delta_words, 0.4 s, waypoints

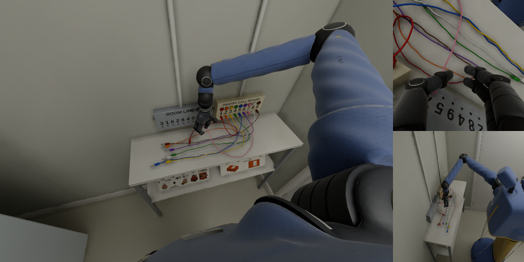R 42 664 613, 0 99 13, -70 9 -71, 22, tips 0 -23 177, 15 22 178, -15 22 178. Base. Head -22 48. Camera 792, 0 75 67, 100 0 0

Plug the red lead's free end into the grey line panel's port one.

R left 26 down 6 near 8 tipnear 1 ccw 27 tipright 2 open 1t500500500i500500500m500500500
